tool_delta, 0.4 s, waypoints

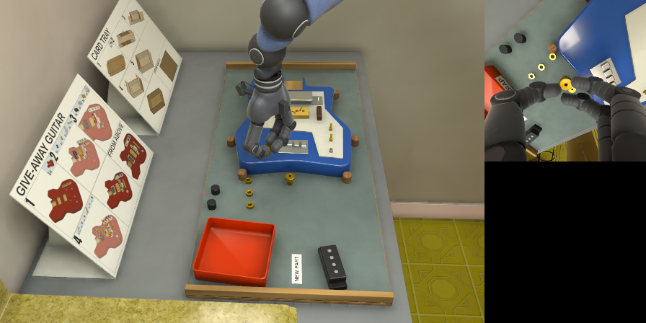R 28 795 922, 1 100 0, 66 -1 75, 6, tips 0 -18 159, 15 18 161, -15 3 158. Base. Camera 911, -3 67 74, 100 5 0

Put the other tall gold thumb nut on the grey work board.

R457448528500500514494t500507496i500490495m500500500 B500500500
